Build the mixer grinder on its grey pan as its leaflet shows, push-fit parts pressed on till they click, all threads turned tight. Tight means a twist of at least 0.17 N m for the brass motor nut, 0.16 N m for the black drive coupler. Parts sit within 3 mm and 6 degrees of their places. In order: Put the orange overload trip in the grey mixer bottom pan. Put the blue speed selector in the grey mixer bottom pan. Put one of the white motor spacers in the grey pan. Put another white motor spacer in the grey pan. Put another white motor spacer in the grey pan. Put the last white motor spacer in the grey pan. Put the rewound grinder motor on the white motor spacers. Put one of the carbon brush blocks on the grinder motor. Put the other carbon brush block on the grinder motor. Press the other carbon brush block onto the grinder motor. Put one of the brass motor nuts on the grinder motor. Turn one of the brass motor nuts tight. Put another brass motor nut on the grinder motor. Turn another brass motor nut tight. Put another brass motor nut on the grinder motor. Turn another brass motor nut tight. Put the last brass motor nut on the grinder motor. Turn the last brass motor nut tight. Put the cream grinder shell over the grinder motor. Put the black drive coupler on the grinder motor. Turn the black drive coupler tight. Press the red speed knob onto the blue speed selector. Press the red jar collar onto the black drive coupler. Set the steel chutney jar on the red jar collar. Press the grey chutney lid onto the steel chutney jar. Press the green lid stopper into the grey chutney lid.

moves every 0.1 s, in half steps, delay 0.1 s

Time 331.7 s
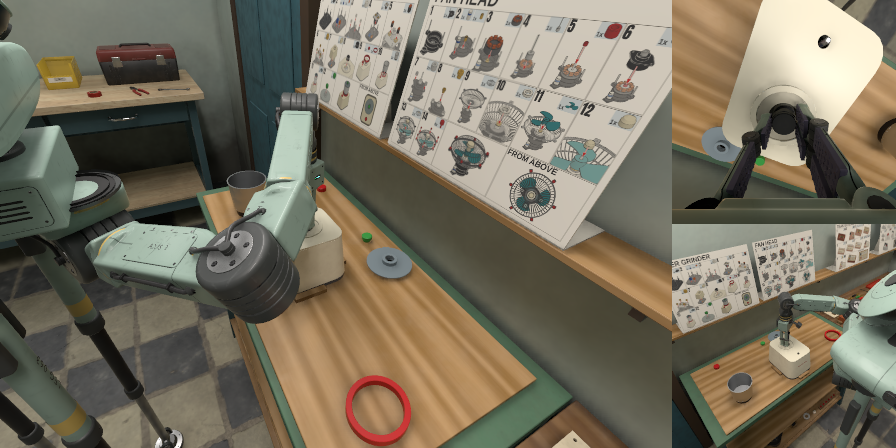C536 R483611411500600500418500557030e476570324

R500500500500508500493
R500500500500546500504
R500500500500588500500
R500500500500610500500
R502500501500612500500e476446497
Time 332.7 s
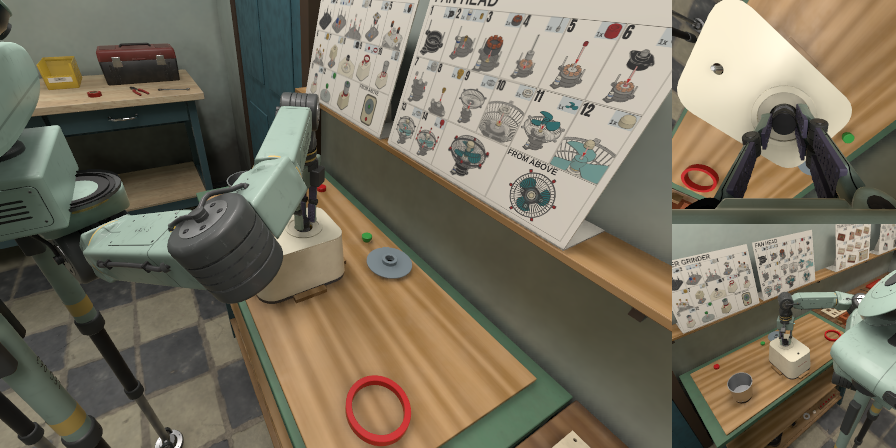C536 R483611412500600500547500588029e471560323

R501500498500614500500e498498499
R501500498498614499500e502502501
R501500498498614499500e504506501
R501500498500614500500e500500500
R501500498500616500500e498498499
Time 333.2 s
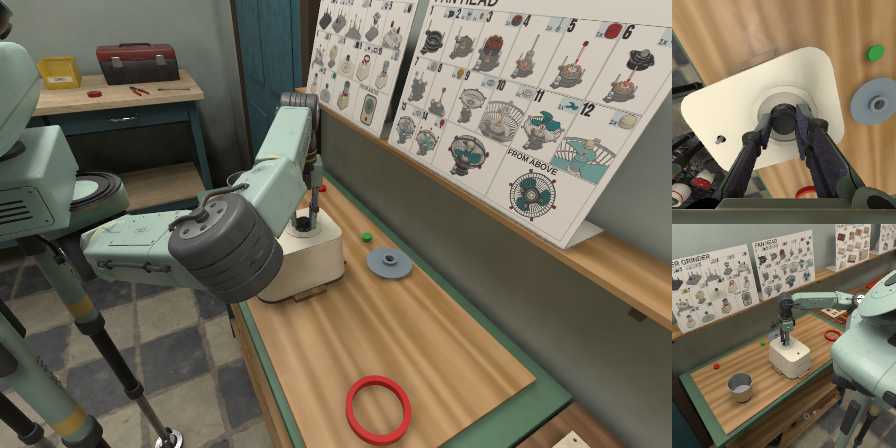C536 R483611412500600500600500505029e472560323

R501500498500616500500e496492501
R501500498498616499500e502504501
R501500498498616499500e502502501
R501500498500616500500e502504501
R501500498500614500500e496492499
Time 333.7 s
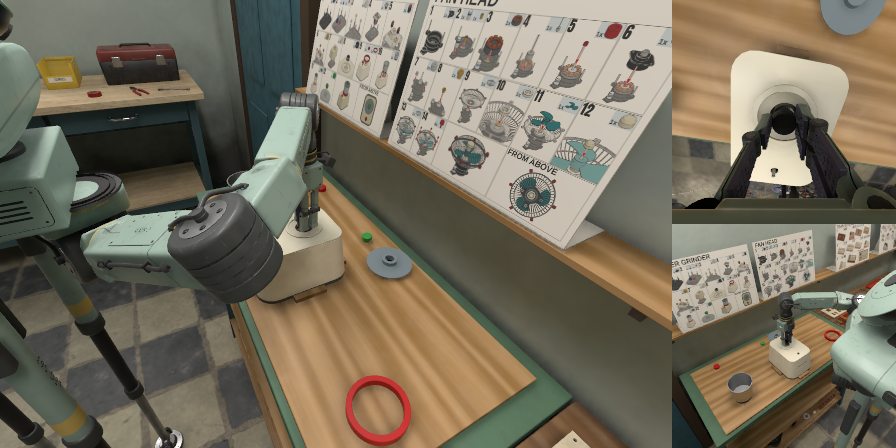C536 R483611412500600500555500416029e471560322

R501500498500614500500e498496499
R500500500499616502500e502504501
R500500500499614502500e502502501
R500500500500612500500e504506501
R500500500500616500500e496492499
